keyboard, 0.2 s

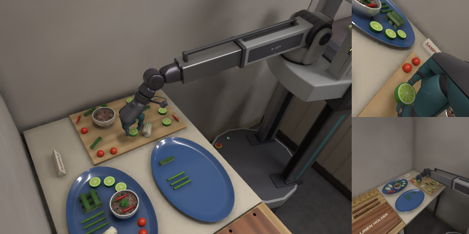R -99 805 731, 2 100 2, -77 2 -64, 17, tips 15 19 122, 15 70 123, 6 33 78, -8 29 71, -17 31 63. Base. Camera 879, 7 70 72, 100 -9 0

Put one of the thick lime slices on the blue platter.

> d43 r1 s9 x15 middle 0 0 -2 little -1 0 -1
